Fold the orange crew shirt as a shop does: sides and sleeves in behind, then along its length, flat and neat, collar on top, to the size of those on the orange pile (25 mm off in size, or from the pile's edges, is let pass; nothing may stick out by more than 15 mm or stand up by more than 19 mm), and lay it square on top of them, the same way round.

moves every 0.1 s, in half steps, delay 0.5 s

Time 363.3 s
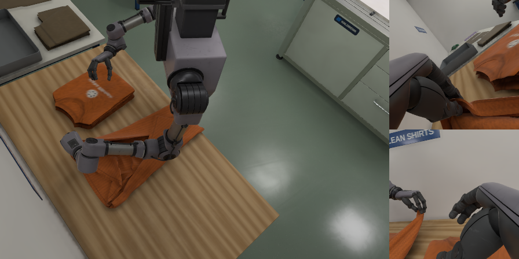C557 R430799504515556419421457456055t515511624i524581626m505582625r486582622l464583610e502745588 L412812419471588537556547432000t512460625i521449626m505445628r489453622l472452610e514785407

L486526520500512500500
L486528522500512500500
L486530522500512500500
L486528520498512500500
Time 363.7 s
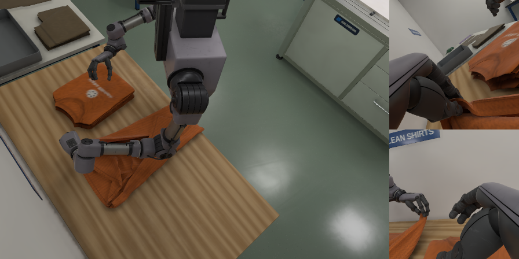C557 R430799504515556419421457456055t515512624i524581626m505582625r486582622l464583610e502745588 L410816422473588539552547429000t512460625i521449626m505445628r489453622l472452610e511784407

L486526520498512500500
L486526520500512500500
L488524518500510500500
L490522516500510500500
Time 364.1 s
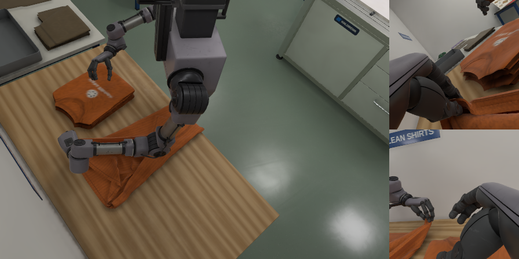C557 R430799504515556419421457456055t515512624i524581626m505582625r486582622l464583610e502745588 L407823427477588541544547424000t512460625i521449626m505445628r489453622l472452610e503783409

L490518514500508500500
L492514512500506502500
L496508506
L498502502500502500500
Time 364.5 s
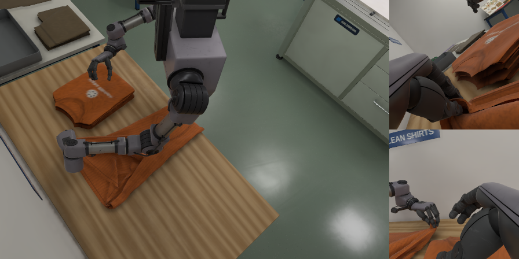C557 R430799504515556419421457456055t515512624i524581626m505582625r486582622l464583610e502745588 L405829431481588543537547420000t512459625i521449626m505445628r489453622l472452610e495780409

hold
hold
hold
hold
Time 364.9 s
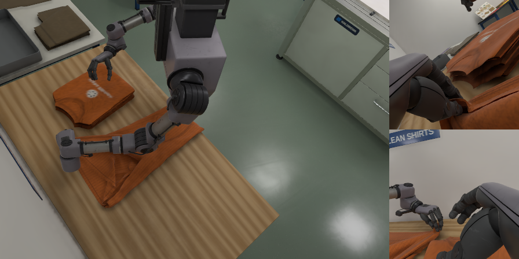C557 R430799504515556419421457456055t515512624i524581626m505582625r486582622l464583610e502745588 L403832434482588544533547418000t512459625i521449626m505445628r489453622l472452610e491779409

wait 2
L504488488500498500500
L510476474500496500500
L512470468500496500500
L512470470500496500500
L510470472500494500500
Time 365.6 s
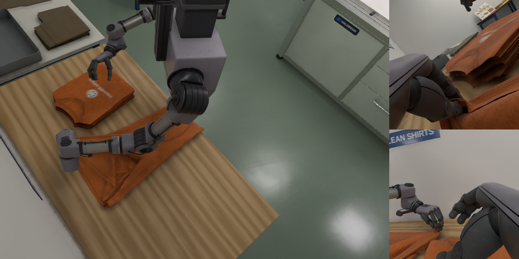C557 R430799504515556419421457456055t515512624i524581626m505582625r486582622l464583610e502745588 L403832434483588544532547418000t512459625i521449626m505445628r489453622l472452610e491778409

L512472472
L512470470500496500500
L510470470502496500500
L514482468
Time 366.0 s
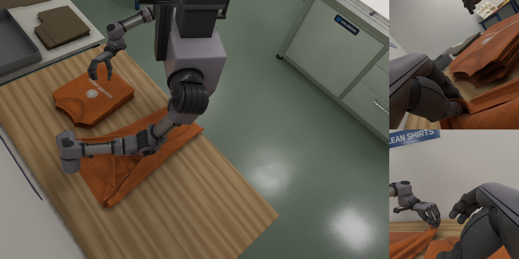C557 R430799504515556419421457456055t515511624i524581626m505582625r486582622l464583610e502745588 L405827429482588543535547419000t512459625i521449626m505445628r489453622l472452610e496780407

L520488464504498502500
L522490460504498502500
L524492460504498502500
L522492462504500502500
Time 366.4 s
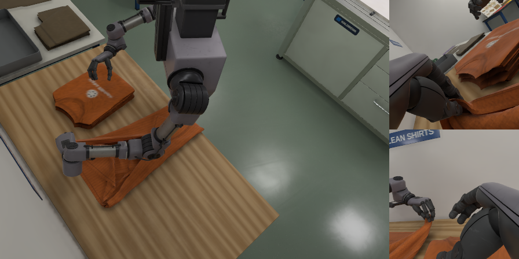C557 R430799504515556419421457456055t515512624i524581626m505582625r486582622l464583610e502745588 L407820422480588542538547420000t512459625i521449626m505445628r489453622l472452610e500782402

L520494462506500502500
L522494462
L524494460504498502500
L522504464506500504500
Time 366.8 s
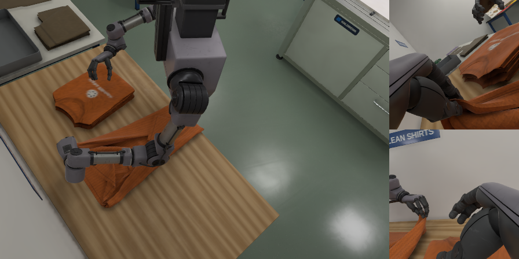C557 R430799504515556419421457456055t515511624i524581626m505582625r486582622l464583610e502745588 L412817414479587544538549422000t512459625i521449626m505445628r489453622l472452610e506783394

L520518468508502504500
L520524472510504504500
L520524472510504504500
L520524472508504504500
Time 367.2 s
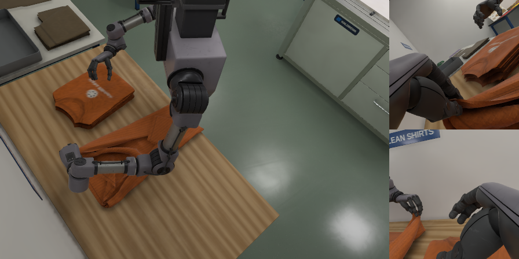C557 R430799504515556419421457456055t515512624i524581626m505582625r486582622l464583610e502745588 L416816406477585547538552424000t512459625i521449626m505445628r489453622l472452610e511782385

L520524470508504504500
L520524472508504504500
L520524472508502504500
L514522480506502502500
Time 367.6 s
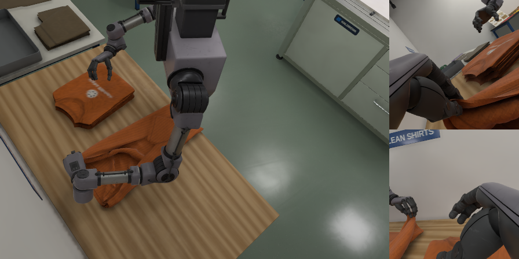C557 R430799504515556419421457456055t515512624i524581626m505582625r486582622l464583610e502745588 L420819400475582552536557426000t512459625i521449626m505445628r489453622l472452610e514780379

L510522488504502502500
L508524490504504502500
L512528490506504502500
L512530488506502502500
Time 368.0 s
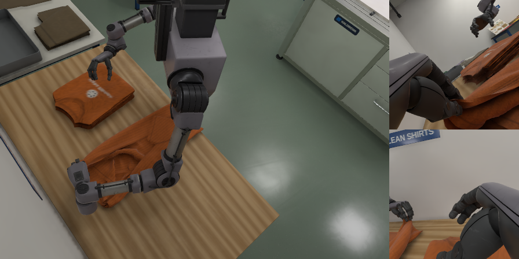C557 R430799504515556419421457456055t515512624i524581626m505582625r486582622l464583610e502745588 L425824393474577558531563429000t512459625i521449626m505445628r489453622l472452610e514778372

L512532488506502502500
L510528488504504502500
L506520490504502502500
L504510496
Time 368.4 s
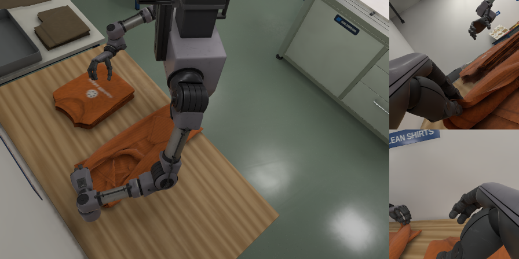C557 R430799504515556419421457456055t515511624i524581626m505582625r486582622l464583610e502745588 L428830390474574562529567431000t512459625i521449626m505445628r489453622l472452610e510777371

hold
hold
hold
Lt507469486i498519492
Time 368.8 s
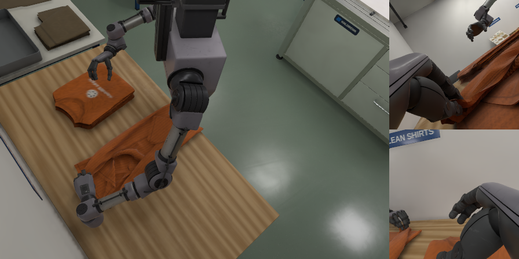C557 R430799504515556419421457456055t515512624i524581626m505582625r486582622l464583610e502745588 L430836388474571565526570434000t512459625i521449626m505445628r489453622l472452610e504775370

L500496500t505480491i499510496m500506495r499494501l499495500
L500494500t503502498i501493500m500493498r499487501l496483501
L498494500t503517500i502481501m500485499r498475502l496480500
L498496500t503520500i502478499m500486499r499484499l496482500
L500496500m500488499
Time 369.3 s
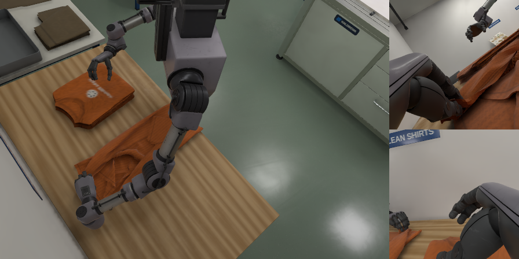C557 R430799504515556419421457456055t515512624i524581626m505582625r486582622l464583610e502745588 L430836388474571566526571434000t512459625i521449626m505445628r489453622l472452610e504775370

L500496500t500507499i501493499m500495499r500496498l499495499
L500494500t500501500i500499500
L500494502
L500496500
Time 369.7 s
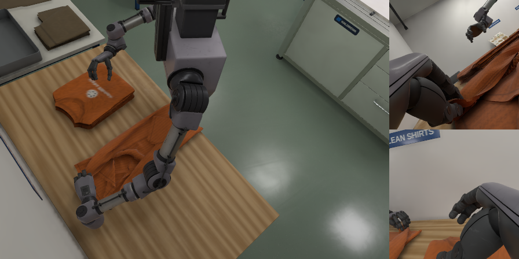C557 R430799504515556419421457456055t515511624i524581626m505582625r486582622l464583610e502745588 L430835388474571566526571434015t515467624i522438626m505435626r488435624l468435610e505775370

R504502498504498500500 L506494488
R508504494508498502500 L512492476
R510504492510496504500 L516494470
R512504492512496504500 L516494470
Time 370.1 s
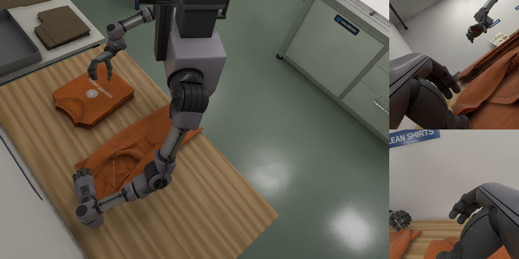C557 R430799504515556419421457456055t515512624i524581626m505582625r486582622l464583610e502745588 L430834388474571566526571434036t515479624i523427625m505428625r487428621l467428609e506775370

R510504492514496504500 L516492472
R512504490514494504500 L516494474
R514506490516494504500 L512494486496496496500
R516506488516494504500 L508490502494492492500
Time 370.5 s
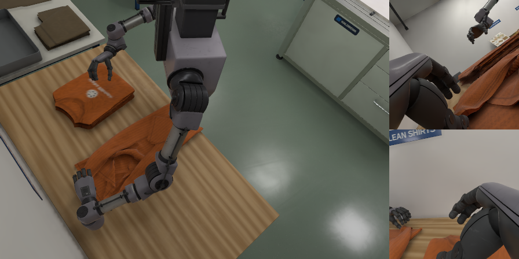C557 R431800503515559421422458454055t515511624i524581626m505582625r486582622l464583610e503745589 L432833385474571566526571434036t515478625i523428625m505428625r487428621l467427609e508774367

R516506490518494504500 L510488510490490490500
R516506488518494504500 L510486510488488488500
R516506486518494506500 L510484512488484488500
R518506486520494506500 L512482514488482488500
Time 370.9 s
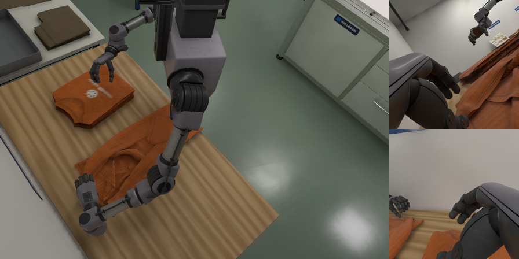C557 R433801502516568428425461446055t515512624i524581626m505582625r486582622l464583610e505745589 L435832379474571565527570434036t515478625i523428625m505428625r487428621l467427609e511773364

R518508486520492506500 L514480516486482486500
R518508488520492506500 L514480516486482486500
R516508488520494504500 L512480514486482486500
R516508486520494504500 L512482516484482484500
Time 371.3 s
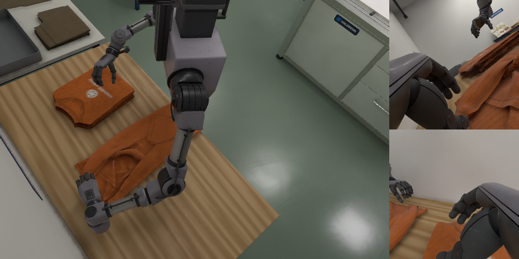C557 R437803500517577438429467438055t515512624i524581626m505582625r486582622l464583610e510749585 L437829380475578557538562432036t515478625i523428625m505428625r487428621l467427609e524775364

R516508486518494506500 L512480516484480484500
R516506488518492506500 L512480518484480484500
R518506488520492504500 L514480518484480484500
R516508488520494504500 L512480516484482484500
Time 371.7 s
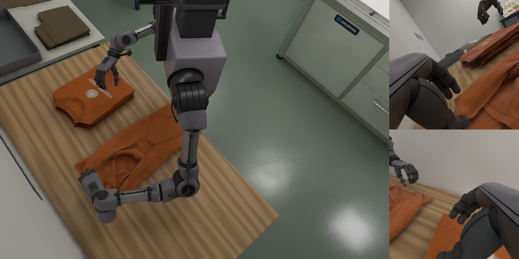C557 R441805497517586452434474430055t515512624i524581626m505582625r486582622l464583610e518758577 L440825383477586545554550432036t515478625i523428625m505428625r487428621l467427609e537774364

R516508486518494506500 L512480514484482484500
R514506486516494504500 L510480516482482484500
R514506488516494504500 L510482516484482484500
R512506490516494504500 L508484514486484486500
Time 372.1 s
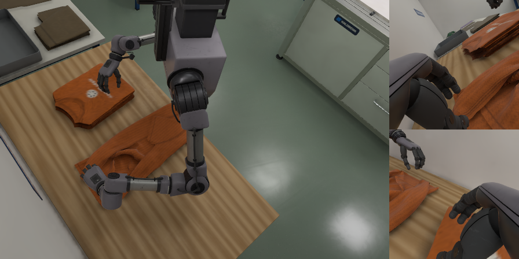C557 R444806495516592463438481424055t515512624i524581626m505582625r486582622l464583610e523765567 L443822386482593532567536435036t515478625i523428625m505428625r487428621l467427609e544775368

R512506490514494504500 L510486512486484488500
R512506492512494502500 L508488510488486488500
R512504494512496502500 L506488512490488488500
R508502492510496502500 L504490508490492490500
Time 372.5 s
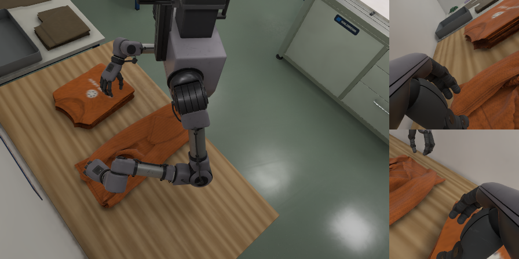C557 R448808493514597478442490419055t515512624i524581626m505582625r486582622l464583610e531776544 L446817389491598517580517443036t515478625i523428625m505428625r487428621l467427609e547780382

R504502494 L504496504
L500498502498498498500
R500500500502500500500 L500500502
R500500500
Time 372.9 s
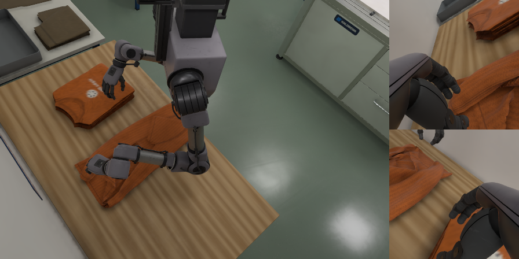C557 R450810491512599489445497416055t515512624i524581626m505582625r486582622l464583610e534779526 L448814391499600507588504452036t515478625i523428625m505428625r487428621l467427609e544783397

hold
B499500499
B496504494
B492512483
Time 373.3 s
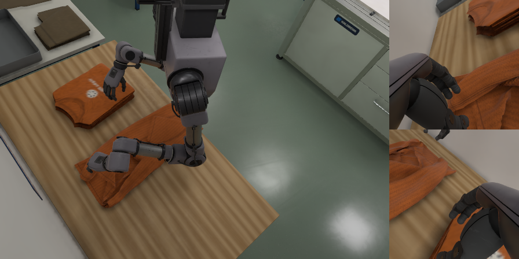C557 R451810490512599492446499416055t515512624i524581626m505582625r486582622l464583610e534779521 L449813392502600503589500454036t515478625i523428625m505428625r487428621l467427609e542784401

B486521469
B480528457
B476535447
B473542438
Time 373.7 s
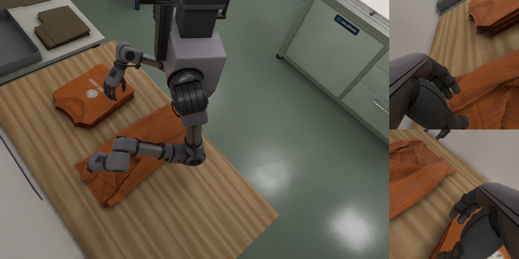C557 R451810491511599493446500416055t515512624i524581626m505582625r486582622l464583610e535779520 L449813392502600503589500455036t515478625i523428625m505428625r487428621l467427609e542784402

B470546432
B468549425
B468549425
B468550425
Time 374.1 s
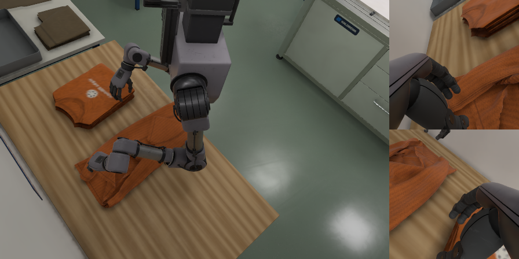C557 R461810490511599492439500420055t515512624i524581626m505582625r486582622l464583610e547779512 L450813392502600503585500447036t515478625i523428625m505428625r487428621l467427609e544784394

B469548429
B471546432
B473541438
B477535447
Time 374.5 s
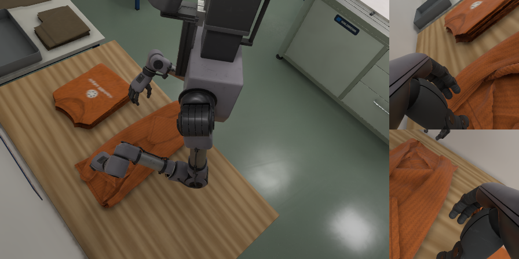C557 R488810484509599489422500437055t515512624i524581626m505582625r486582622l464583610e579779482 L454813391503600502570499429036t515478625i523428625m505428625r487428621l467427609e545784369

B482527459
B486520470
B492510484
hold
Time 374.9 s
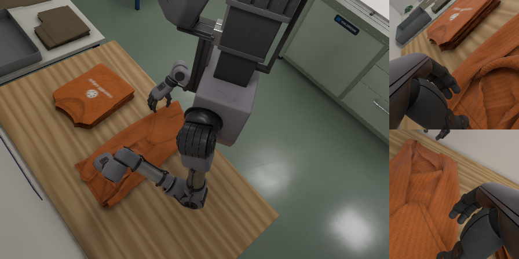C557 R507810475506599488412500453055t515512624i524581626m505582625r486582622l464583610e594779460 L457813390503600502555499417036t515478625i523428625m505428625r487428621l467427609e542784353

hold
hold
hold
L500500498
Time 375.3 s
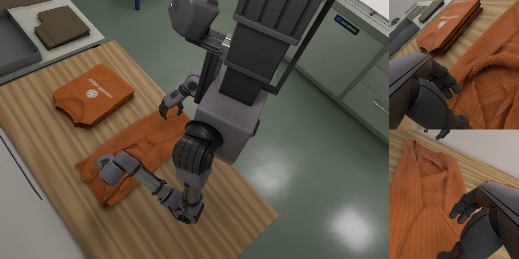C557 R520810465504599487406500465055t515512624i524581626m505582625r486582622l464583610e604779438 L458813388504600501543499410036t515478625i523428625m505428625r487428621l467427609e538784340

hold
hold
R500518500 L498516502
R502534500 L496530504500498500500
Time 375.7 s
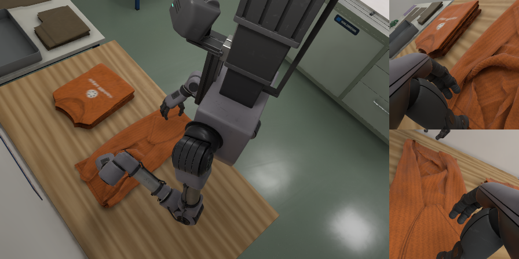C557 R520810466505599487406500466055t515512624i524581626m505582625r486582622l464583610e604779438 L458813389504600501543500410036t515478625i523428625m505428625r487428621l467427609e538784340

R502540500 L498536504
R502540500 L496536504500498502500
R502540498 L496536502
R502540498 L496536504498498502500
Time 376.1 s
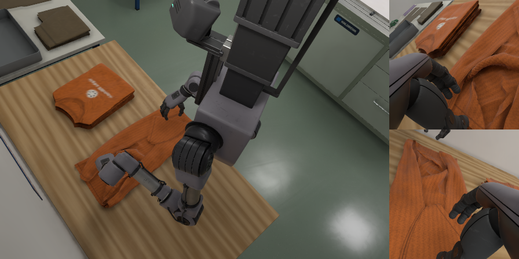C557 R520811466504599487406500466055t515512624i524581626m505582625r486582622l464583610e604779438 L458813389503600501543500410036t515478625i523428625m505428625r487428621l467427609e538784340

R500540500 L496536504
R500540500 L494536504
R500540500 L496536504500498502500
R502538498 L496534502
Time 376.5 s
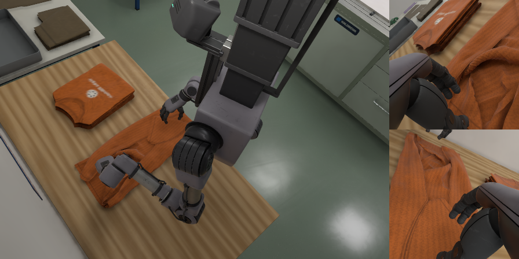C557 R521820465505599487406500466055t515512624i524581626m505582625r486582622l464583610e606778438 L457822390503600501544500410036t515478625i523428625m505428625r487428621l467427609e540784342

R502530500 L498528502
R500522500 L498520500
R498518500 L500520500
R500522500 L502524500
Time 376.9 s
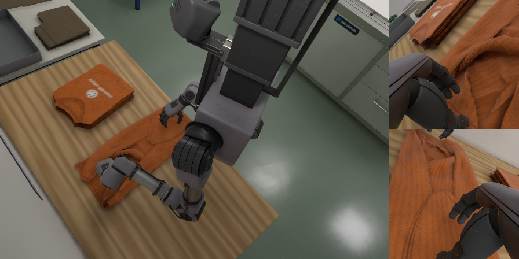C557 R521829465505599487406500466055t515512624i524581626m505582625r486582622l464583610e607778438 L456830390502600501546500411036t515478625i523428625m505428625r487428621l467427609e540784344

R500520500 L500520500
R500516500 L500518500
R500508500
R502504500
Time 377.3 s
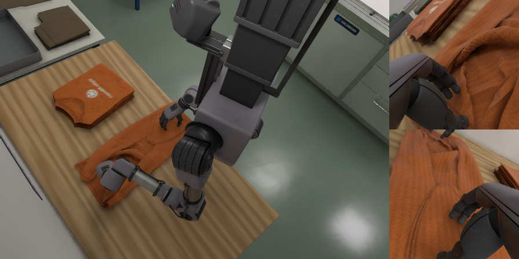C557 R521835465505599487406500466055t515512624i524581626m505582625r486582622l464583610e607778438 L456836391502600501546500411036t515478625i523428625m505428625r487428621l467427609e540784345

hold
L500502500
Rm500501501r500501500
L496502498
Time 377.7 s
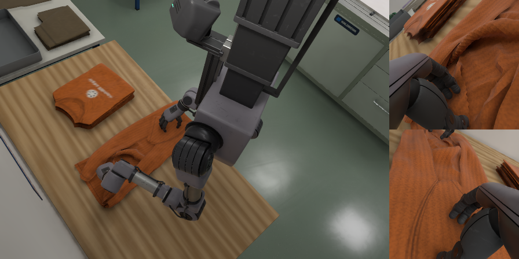C557 R520838465504599487406500466055t515512624i524581626m505581625r486582622l464583610e606778439 L456839391502600501546500411036t515479625i523428625m505428625r487428621l467427609e540784345

L494502494t500499499
L490502490
L488502488
L486502486i500501500
Rt499500500 L486502486t499501500
L486502484
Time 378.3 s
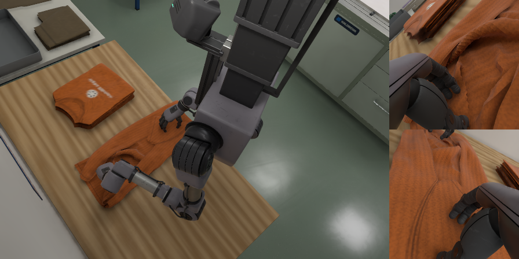C557 R521838465504599487406499466055t515512624i524581626m505582625r486582622l464583610e607778439 L455839391502600501546500411035t515478625i523428625m505428625r487428621l467427609e540785344

L486502484
L484502482t499501501
L484502482
L484502484t499502501
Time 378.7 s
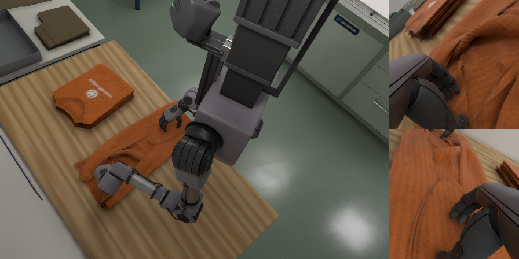C557 R521838465504599487406499466055t515512624i524581626m505582625r486582622l464583610e607778439 L453839388502600501546500411034t516477624i523428625m505428625r487428621l467427609e537784341

L482502482
L482502482
Rr500500501 L484502484t498503500
L486502484
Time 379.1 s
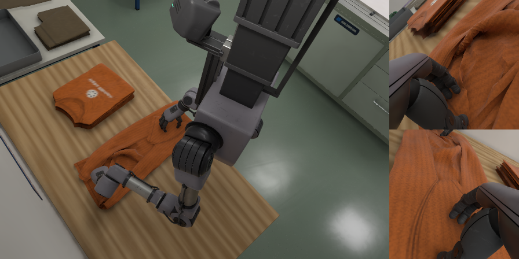C557 R521838465504599487406499466055t515512624i524581626m505582625r486582622l464583610e607778439 L450839385502600501546500411034t515477624i523428625m505428625r487428621l467427609e534784337

L486502484i500499500
L486502486t498503500
L488502488
Rr500501499 L490502488
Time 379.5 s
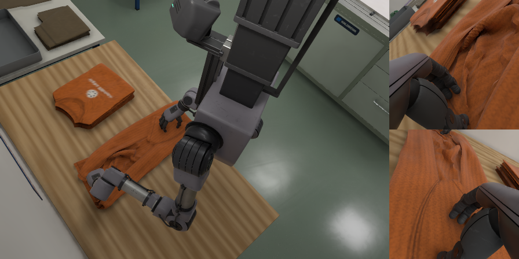C557 R521838465504599487406499466054t515512624i524581626m505582625r486582622l464583610e607778439 L446839382502600501546500411034t516477624i523429625m505428625r487428621l467427609e530783333

L490504490
L494502492t498502500
Rt500500499 Lt497503501
hold
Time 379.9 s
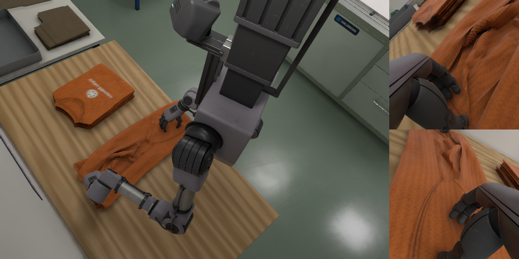C557 R521838465504599487406499466055t515512624i524581626m505582625r486582622l464583610e607778439 L444839379502600501546500411035t515478624i523428625m505428625r487428621l467427609e527783331

Rt500499500 Li500501500
L500504498
hold
Rt500499500
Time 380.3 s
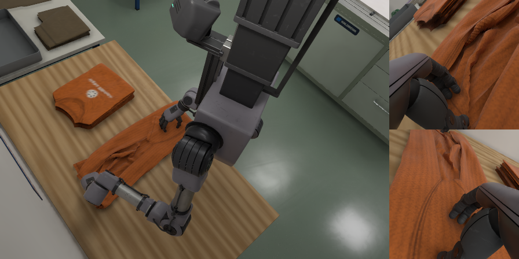C557 R521838465504599487406499466054t515512624i524581626m505582625r486582621l464583610e607778439 L442839378502600501546500411035t516478624i523428625m505428625r487428621l467427609e526782329

Rr500500501 L500500498t497504500i500498500m500498500r500498500l500498500
L500488498500500500500t497509500i500495500m500495501r500495500l499495500
L500472496t498512499i501493500m500493500r499493500l499493500
Rt500498500 L500464498t499511499
L500462500t502502500m500497500
L500462502t502497500
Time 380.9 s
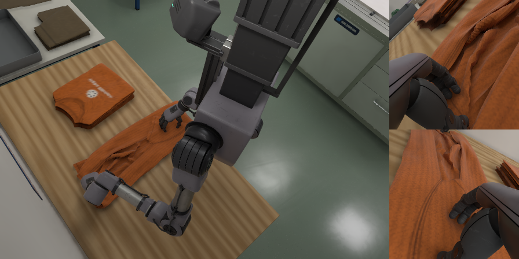C557 R521838465504599487406499466054t515512624i524581626m505582625r486582621l464583610e607778439 L442839378502600501546500411035t515478625i523428625m505428625r487428621l467427609e526782330

Rr500500499 L500462498
L504468486
L508474472t501499500
Rt500500501 L511472458
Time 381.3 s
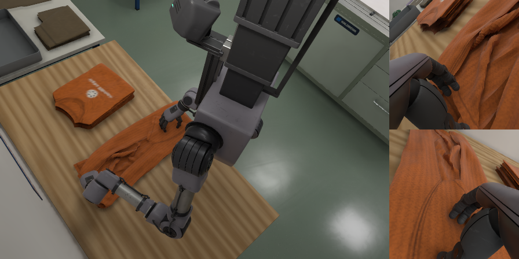C557 R521838465504599487406499466055t515511624i524581626m505582625r486582622l464583610e607778439 L442832378502600501546500411054t513490624i523421625m505421625r486421621l465420609e526782327

L511468452
L513466448
L513464446
L513464448
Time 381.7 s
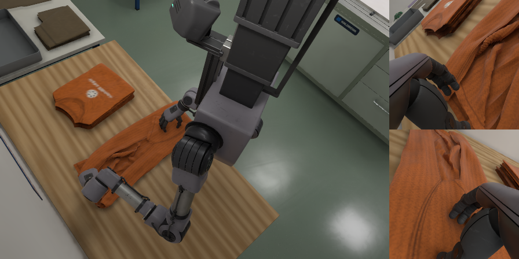C557 R521838465504599487406499466055t515511624i524581626m505582625r486582621l464583610e607778439 L443825375502600500546500411050t514486624i523421625m505421625r486421621l465420609e525779320

Rr500500501 L513466450
L511472456
Rt499499499 L510478466
L506486484
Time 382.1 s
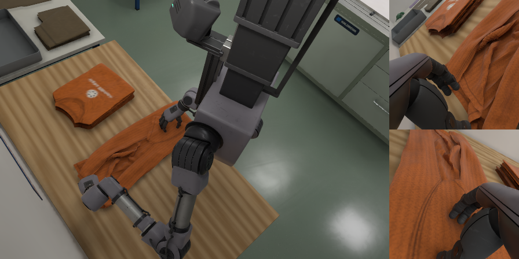C557 R521838465504599487406499466055t515512625i524581626m505582625r486582621l464583610e607778439 L445818365502600500546500411050t515486624i523421625m505421625r486421621l465420609e524770304

R502504500 L502496496
hold
hold
hold
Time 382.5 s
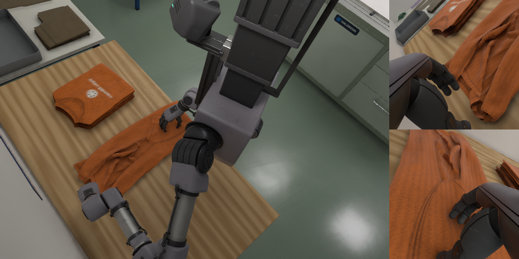C557 R521838465504599487406499466055t515512625i524581626m505582625r486582622l464583610e607778439 L448811354502600500546500411050t515486624i523421625m505421625r486421621l465420609e514740278

R502486500t500498500i500502500m500503500r500502499l500501500
R502466500t500497500i500503500m500504500r500503499l500502500
R500452500m500503500
R500444500t500499500m500501500r500501500
R500438500m500499500
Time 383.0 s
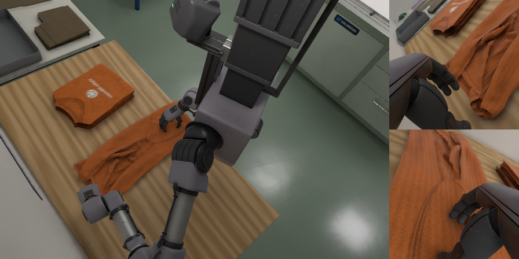C557 R520838465504599487406499466055t515511624i524581626m505582625r486582622l464583610e607778439 L448810354502600501546500411050t515486624i523421625m505421625r486421621l465420609e513737277

R500440500
R500446500
R498458500
R498476500
